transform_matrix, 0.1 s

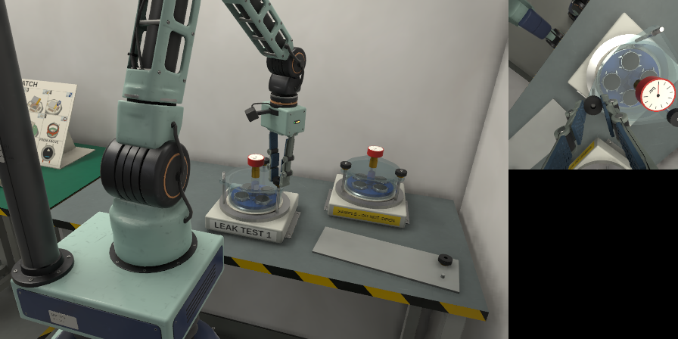R 405 -137 1014, -1 0 -100, 58 82 0, 28. Base. Camera -475 -323 1437, 87 25 -41, 29 -96 3
matrix: -0.817 0.577 -0.006 0.405 0.577 0.817 0.003 -0.137 0.007 -0.002 -1.000 1.014; gripper: 0.028
base: 0.000 0.000 0.000

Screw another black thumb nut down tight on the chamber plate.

matrix: -0.817 0.577 -0.005 0.406 0.577 0.817 0.002 -0.137 0.005 -0.002 -1.000 1.009; gripper: 0.018
